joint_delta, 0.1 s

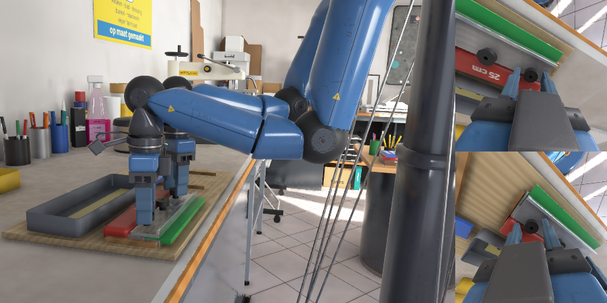R joints -38 19 82 0 -102 169, 451 77 62, 0 0 -100, -75 66 0, 44. L joints 5 3 103 0 -107 -169, 452 248 61, 0 0 -100, -28 96 0, 44. Torso joints 824. Camera 180 882 323, 18 -96 -20, -98 -19 4

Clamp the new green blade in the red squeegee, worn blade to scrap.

R504496538500466496500 L498500510500490657501
